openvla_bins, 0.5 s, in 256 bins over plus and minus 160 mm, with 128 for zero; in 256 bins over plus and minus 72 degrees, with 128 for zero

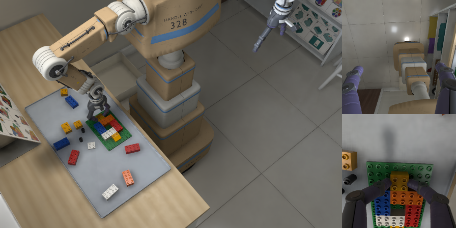R -327 13 1668, -6 54 84, 76 -52 39, 26, tips 0 -21 145, 0 22 146. L 370 -277 1365, -6 54 84, -78 50 -38, 126, tips 0 75 146, 0 -74 147. Base. Camera 1458, 6 -54 -84

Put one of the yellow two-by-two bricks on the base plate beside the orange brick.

129 120 117 128 128 128 71 128 121 129 128 137 130 128 128 128 128 128 128 255 128 128 128 128 128 128 128 128 128
